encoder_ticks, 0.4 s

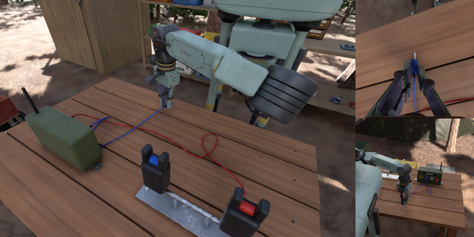R joints -14 109 69 131 60 91 -96, 391 -272 43, -3 1 -100, 43 90 -1, 11. Torso joints 552. Base. Camera 915 -39 434, -73 -26 -63, -36 93 4
1891,3288,2836,3543,2736,3088,954,11,552,0,0,2048

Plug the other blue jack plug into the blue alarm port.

1858,3231,2777,3530,2733,3185,1326,0,551,0,0,2048
